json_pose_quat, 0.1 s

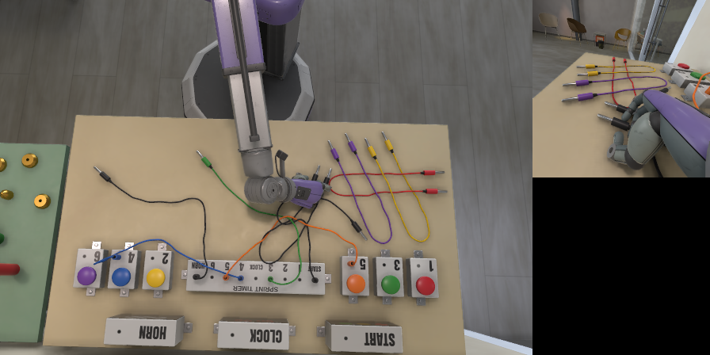R 433 414 -2, -47 -1 -88, -4 100 1, 7, tips 18 29 104, 18 65 104, 6 36 87, -9 32 79, -18 32 70. Base. Camera 718 388 1120, -21 -9 -97, -38 92 0
{"arm": {"position": [0.433, 0.414, -0.002], "rotation": [0.242, 0.018, -0.970, 0.001], "gripper": 0.007, "thumb": [0.018, 0.029, 0.104], "index": [0.018, 0.065, 0.104], "middle": [0.006, 0.036, 0.087], "ring": [-0.009, 0.032, 0.079], "little": [-0.018, 0.032, 0.070]}, "base": [0.000, 0.000, 0.000]}

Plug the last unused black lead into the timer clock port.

{"arm": {"position": [0.433, 0.407, -0.004], "rotation": [0.243, 0.018, -0.970, 0.003], "gripper": 0.008, "thumb": [0.018, 0.028, 0.104], "index": [0.018, 0.067, 0.105], "middle": [0.006, 0.036, 0.086], "ring": [-0.009, 0.031, 0.077], "little": [-0.017, 0.032, 0.071]}}
